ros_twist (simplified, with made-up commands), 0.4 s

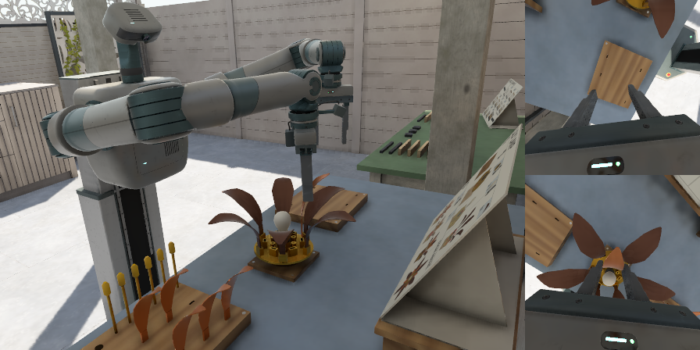R 611 28 198, 3 1 -100, 50 -87 1, 45. L 535 328 246, 0 0 -100, -87 -50 0, 73. Base. Camera 1031 -770 578, -53 77 -34, 83 55 -5

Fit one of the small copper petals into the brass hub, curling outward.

right_twist: {linear: {x: 0.001, y: 0.000, z: -0.021}, angular: {x: 0.02, y: 0.00, z: 0.02}}
right_gripper: {position: 0.035}
left_twist: {linear: {x: 0.000, y: 0.000, z: 0.000}, angular: {x: 0.00, y: 0.00, z: 0.00}}
left_gripper: {position: 0.073}
cmd_vel: {linear: {x: 0.000, y: 0.000}, angular: {z: 0.000}}
